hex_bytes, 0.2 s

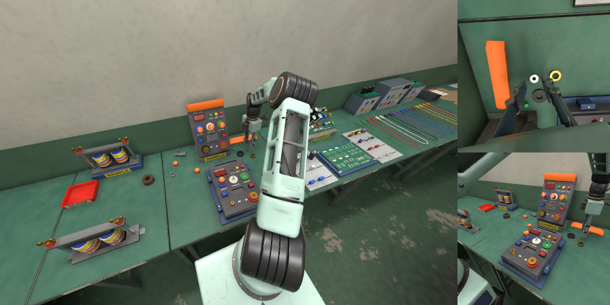R 121 627 678, -1 100 -1, 54 -1 -84, 39. Base. Camera 682, 0 72 69, 100 0 0

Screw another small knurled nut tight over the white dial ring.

7FF805888800800800B7C800800800
